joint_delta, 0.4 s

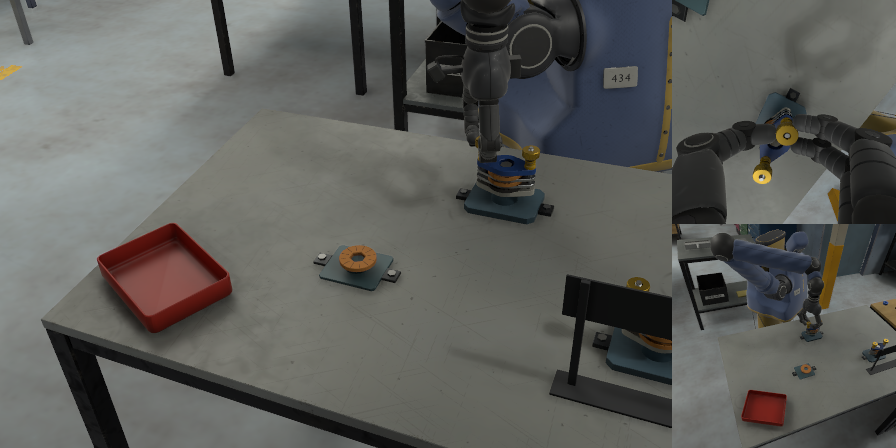R joints 10 136 12 131 -69 47 -26, 448 -439 100, 0 1 -100, -98 22 0, 16, tips 0 -20 158, 15 19 160, -15 19 160. Torso joints 371. Base. Camera 1474 -818 773, -80 10 -59, 19 98 -8

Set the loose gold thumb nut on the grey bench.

R505512499492501512388484t500504498i500496498m500495498 B500500500
